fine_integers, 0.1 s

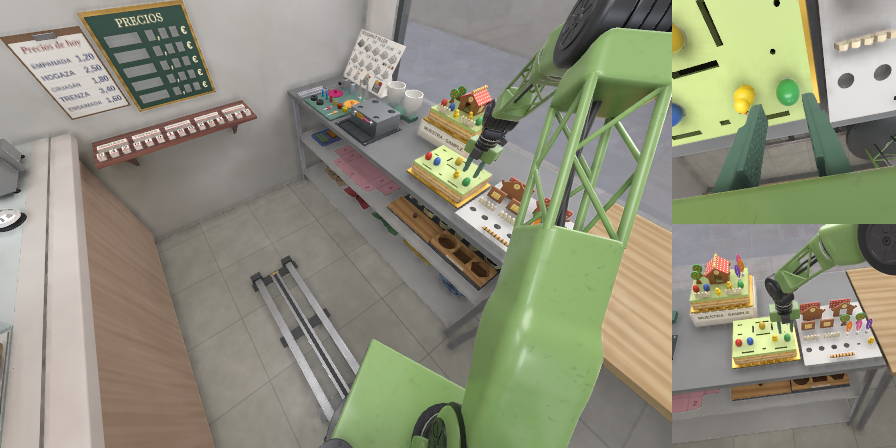R 935 122 105, 0 0 -100, -44 -90 0, 36. Camera 6 230 760, 54 29 -79, 47 -88 0
93479,12241,10469,30585,-7124,-12,3576

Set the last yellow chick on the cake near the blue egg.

90522,7597,11069,30553,-7241,-12,3576
